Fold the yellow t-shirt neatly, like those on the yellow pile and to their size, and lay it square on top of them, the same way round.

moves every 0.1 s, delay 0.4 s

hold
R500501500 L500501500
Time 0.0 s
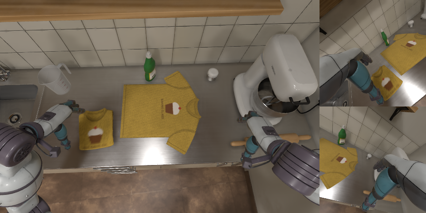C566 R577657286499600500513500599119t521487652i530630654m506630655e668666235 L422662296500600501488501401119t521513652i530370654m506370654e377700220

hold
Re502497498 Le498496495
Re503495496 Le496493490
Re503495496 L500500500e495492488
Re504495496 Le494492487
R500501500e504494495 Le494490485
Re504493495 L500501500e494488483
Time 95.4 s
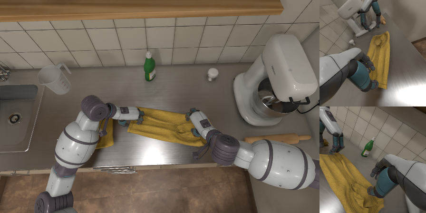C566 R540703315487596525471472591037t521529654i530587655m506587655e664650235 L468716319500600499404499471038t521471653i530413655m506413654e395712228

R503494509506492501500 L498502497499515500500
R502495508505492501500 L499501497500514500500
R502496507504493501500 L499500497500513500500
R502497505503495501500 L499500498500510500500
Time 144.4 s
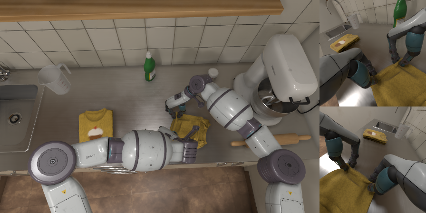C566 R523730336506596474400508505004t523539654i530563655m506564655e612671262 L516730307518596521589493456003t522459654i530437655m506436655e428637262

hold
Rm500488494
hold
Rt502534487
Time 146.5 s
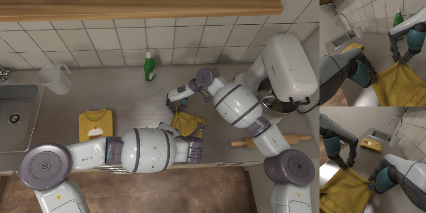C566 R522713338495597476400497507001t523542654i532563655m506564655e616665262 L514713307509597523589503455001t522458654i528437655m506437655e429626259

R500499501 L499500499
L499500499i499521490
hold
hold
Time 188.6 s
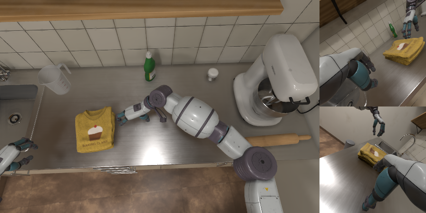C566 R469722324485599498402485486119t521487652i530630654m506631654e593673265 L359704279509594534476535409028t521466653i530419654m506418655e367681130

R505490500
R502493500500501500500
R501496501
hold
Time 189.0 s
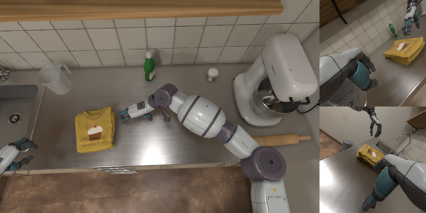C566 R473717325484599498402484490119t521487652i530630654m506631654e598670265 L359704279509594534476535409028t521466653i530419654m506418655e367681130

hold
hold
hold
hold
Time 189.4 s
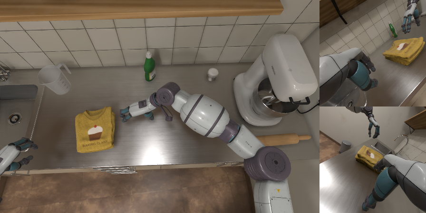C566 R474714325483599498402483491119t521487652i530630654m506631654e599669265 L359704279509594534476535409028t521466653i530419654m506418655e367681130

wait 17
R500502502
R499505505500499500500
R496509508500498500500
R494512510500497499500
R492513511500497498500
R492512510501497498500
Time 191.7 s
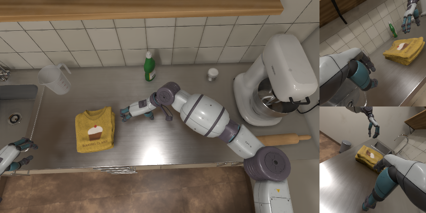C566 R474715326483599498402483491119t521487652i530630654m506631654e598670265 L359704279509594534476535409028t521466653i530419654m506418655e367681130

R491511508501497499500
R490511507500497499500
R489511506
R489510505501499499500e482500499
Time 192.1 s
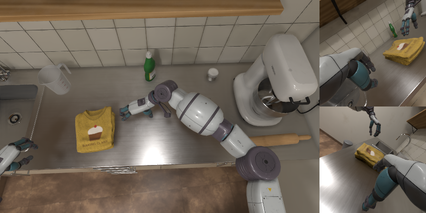C566 R472720330485599497402485487119t521487652i530630654m506631654e588673265 L359704279509594534476535409028t521466653i530419654m506418655e367681130

R491507503
R493504502
hold
R499500500
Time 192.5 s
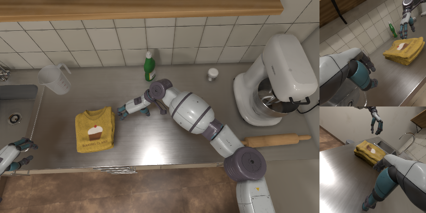C566 R467725333486599496402486483119t521487652i530630654m506631654e579675265 L359704279509594534476535409028t521466653i530419654m506418655e367681130

hold
hold
hold
hold
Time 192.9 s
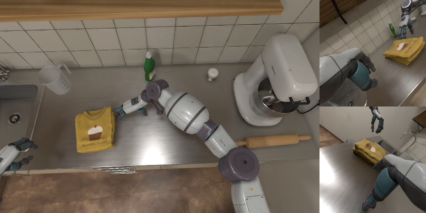C566 R465726333487599497402486483119t521487652i530630654m506631654e576675264 L359704279509594534476535409028t521466653i530419654m506418655e367681130

hold
R499500500
R497500500
R495500499
R494500499
R494499499
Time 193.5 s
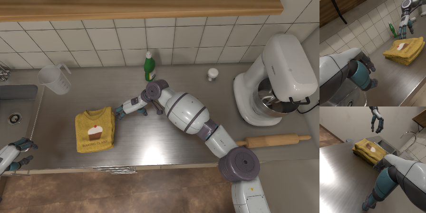C566 R465726333487599497402486483119t521487652i530630654m506631654e576675264 L359704279509594534476535409028t521466653i530419654m506418655e367681130

R494498499
R495497499
R495497499
R496497500
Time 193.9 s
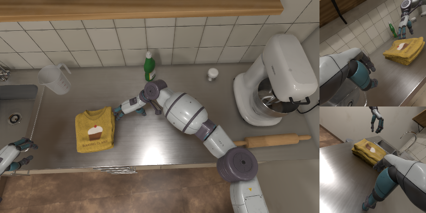C566 R462726333487599497402486483119t521487652i530630654m506631654e574675264 L359704279509594534476535409028t521466653i530419654m506418655e367681130

R495497500
R495497499
R494498499
R494498499
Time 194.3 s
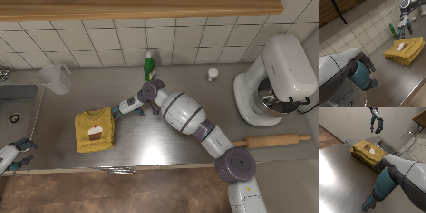C566 R460725332487599497402486483119t521487652i530630654m506631654e573675264 L359704279509594534476535409028t521466653i530419654m506418655e367681130

R494499499
R495499499
R496500499
R497500500
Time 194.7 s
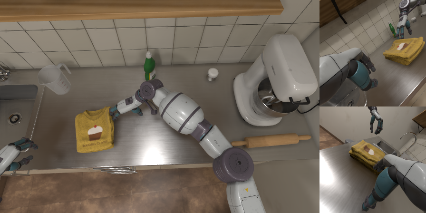C566 R458724332487599497402486483119t521487652i530630654m506631654e570674264 L359704279509594534476535409028t521466653i530419654m506418655e367681130

R498500500
hold
Rm500500501
hold
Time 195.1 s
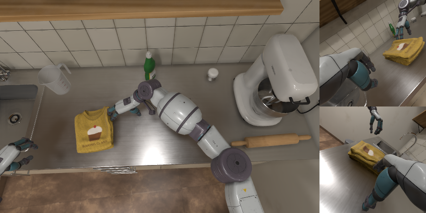C566 R456724332487599497402486483119t521487652i530630654m506630654e568674263 L359704279509594534476535409028t521466653i530419654m506418655e367681130

hold
hold
Rm501501500
hold
Rm501501499
hold
hold
Rm500501500
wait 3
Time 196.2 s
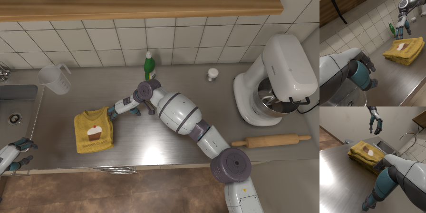C566 R456723332486599497402486483119t521487652i530630654m506631654e568674263 L359704279509594534476535409028t521466653i530419654m506418655e367681130

Rm499501500
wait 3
R501501500
R503501501
R505502501
R507503501m500499500
R510503502e509499501
R513503502e512498502
R514502501
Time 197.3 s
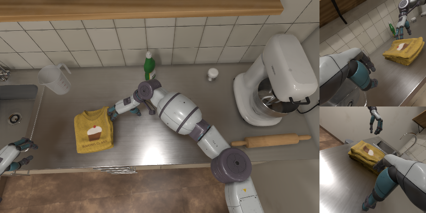C566 R457724332487599497402486483119t521487652i530630654m505631654e569674264 L359704279509594534476535409028t521466653i530419654m506418655e367681130

R515500499
R516497499
R516496497499502501500
R515496495499504501500
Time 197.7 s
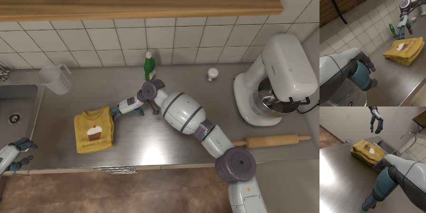C566 R462725333487599497402486483119t521487652i530630654m505630654e574674264 L359704279509594534476535409028t521466653i530419654m506418655e367681130

R514495494500504502500
R513492493500504502500
R512491492499504502500e528494498
R511491490499504502500
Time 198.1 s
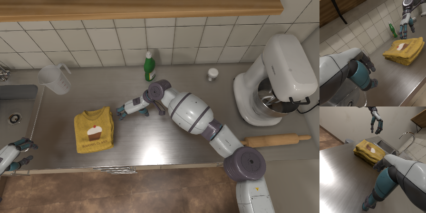C566 R469724332486599497402486486119t521487652i530630654m505630654e585674265 L359704279509594534476535409028t521466653i530419654m506418655e367681130

R510491489499504502500
R509490489500504502500
R508489490500504502500
R506490491499503501500
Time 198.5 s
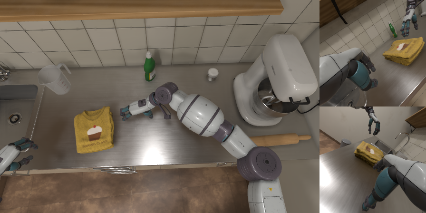C566 R474720328483598498402483492119t521487652i530630654m505630654e597672265 L359704279509594534476535409028t521466653i530419654m506418655e367681130

R504492492499502501500
R503494493
R502496496500501501500
R501497498
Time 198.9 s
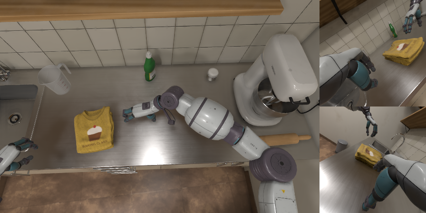C566 R478715324480598499402480498119t521487652i530630654m505630654e606670264 L359704279509594534476535409028t521466653i530419654m506418655e367681130

hold
hold
hold
hold
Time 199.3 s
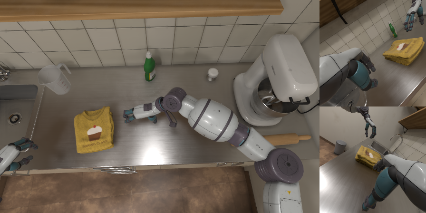C566 R478713322479598500402479500119t521487652i530630654m505630654e609669263 L359704279509594534476535409028t521466653i530419654m506418655e367681130

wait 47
R500500499500501500500 Lt500501500i500498500m500499500
R501499498 Lt500504500i500495500m500495500
R502497497500502500500 L500499499t500508500i500492500m500492500
R504495495500504500500e510489498 L499497498t500510500i500490500m500490500
R506492491500505500500e516485496 L499495498499500500500t500511500i500489500m500489500
R508489487500506501500e521484494 L498493497t500511500i500489500m500489500
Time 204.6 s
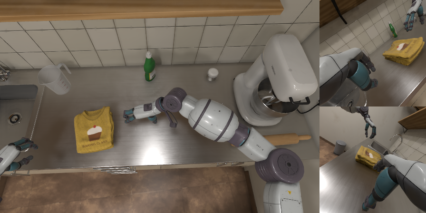C566 R478713321479598500402479500119t521487652i530630654m505630654e610669263 L359704279509594534476535409029t521467653i530417654m506417655e367681130

R509488486500508501500 L498493496t500511500i500489500m500489500e500501501
R510488485500509501500 L498492496t500511500i500489500m500489500e500502501
R510488484500508501500 L498492496499500500500t500511500i500489500m500489500e500501500
R509487485500508501500 L498492496t501512500i500490500m500489500
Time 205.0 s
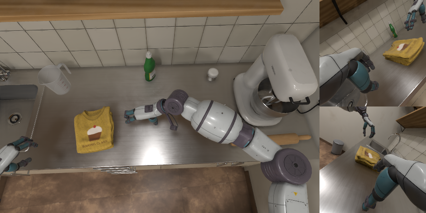C566 R480711319479598501402479506119t521487652i530630654m505630654e616663261 L358703278509594533476534409053t521478653i530405654m506405655e367681129

R509487486500509500500 L498492496t501512500i500490500m500490500
R510488485500509500500 L498493496499500501500t500511500i500490500m500490500
R509487485500508501500 L498493496t500511500i500493501m500489500
R510487485500508501500e512469488 L498492496t500510499i500490500m500489500
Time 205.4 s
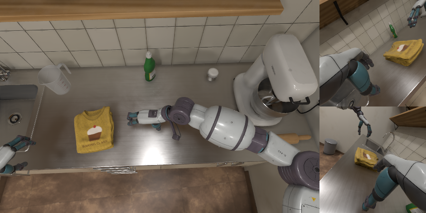C566 R485705312478597504404477519119t521487652i530630654m505630654e626653258 L357699276509594532476533409082t521492653i530391654m505391655e367681129

R509488486500508500500e511468487 L498492496499500500500t500508499i500492499m500491500
R508489487500507500500e507470488 L498494497i500494499
R506492489499506500500e505477490 L498496498
R504493493500504500500 L498496499
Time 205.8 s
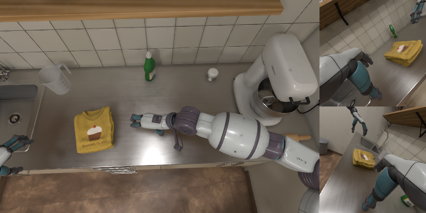C566 R489700306478597507408476531119t521487652i530630654m505630654e632639253 L356696274508595531476532409110t521508653i530378655m505377655e367681129

R502497497500502500500 L499498499
R501499499
hold
hold
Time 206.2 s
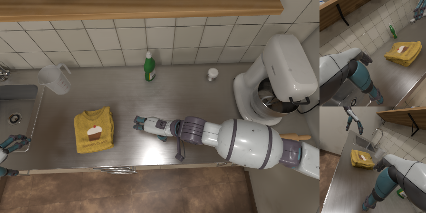C566 R492695301478597510412476541119t521487652i530630654m505630654e635629249 L356694273508595531476532408119t521513652i530372654m505370655e367680129

hold
hold
hold
hold
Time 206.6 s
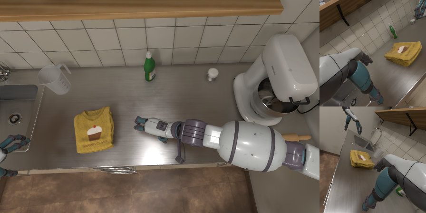C566 R492695300478597510412476542119t521487652i530630654m505630654e635629248 L355693273508595531476532408119t521514652i530373654m505370655e367680129

hold
hold
hold
hold
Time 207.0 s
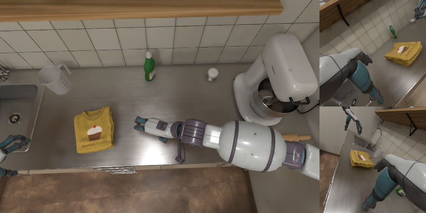C566 R492695300478597510412476542119t521487652i530630654m505630654e635629248 L355693273508595531476532408119t521514652i530373654m505370655e367680129

hold
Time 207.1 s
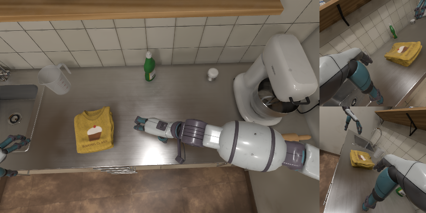C566 R492695300478597510412476542119t521487652i530630654m505630654e635629248 L355693273508595531476532408119t521514652i530373654m505370655e367680129

hold
hold
hold
hold
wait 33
done
